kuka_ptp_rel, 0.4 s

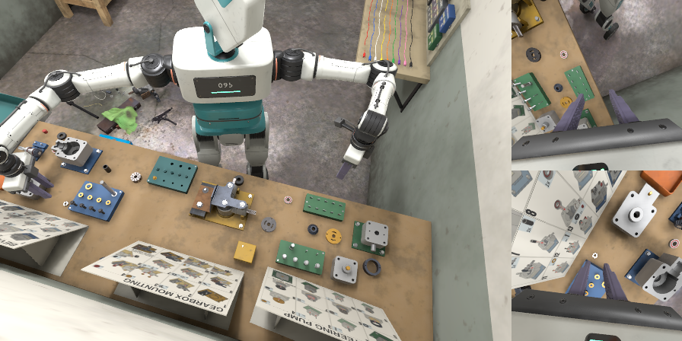R joints 78 84 -73 63 87 -94 65, 370 -676 125, 0 0 -100, -100 -6 0, 31. L joints 103 76 -86 106 98 -105 -93, 401 401 213, 0 0 -100, -82 58 0, 60. Torso joints 395. Base. Camera 853 30 1090, -47 6 -88, 8 100 2

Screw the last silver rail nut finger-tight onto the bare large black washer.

R: PTP_REL {A1 -6.77, A2 -0.46, A3 -2.84, A4 -0.61, A5 3.66, A6 8.89, A7 -0.20}
